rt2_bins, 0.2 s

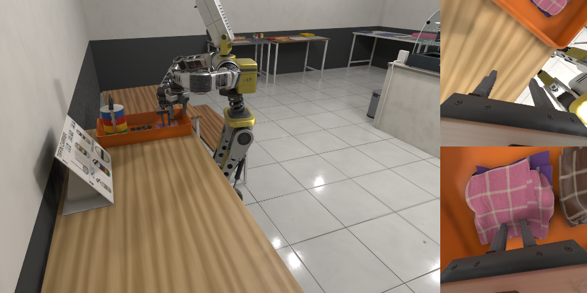R 413 -122 22, -2 10 -99, 97 22 1, 27. L 322 182 203, 5 -7 -100, -84 -54 0, 69. Base. Camera 275 1588 760, -11 -87 -48, -99 13 0

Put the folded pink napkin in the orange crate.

0 128 128 128 128 128 128 192 128 128 128 128 128 128 96 128 128 128
